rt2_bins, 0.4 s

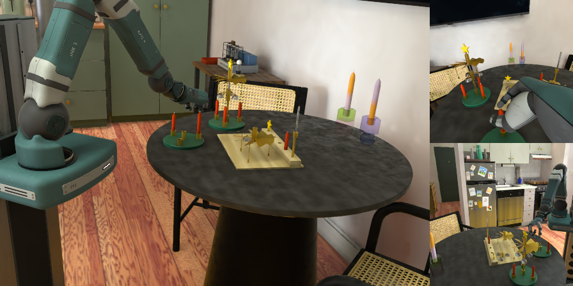R 220 542 875, -31 65 -70, 89 45 3, 10, tips 16 29 124, 15 64 126, 6 43 74. Base. Camera 781 -767 1296, -32 88 -36, 93 36 5

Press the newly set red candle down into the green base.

0 127 127 119 128 128 128 229 128 128 128 128 128 128 128 128 128 128 128 128
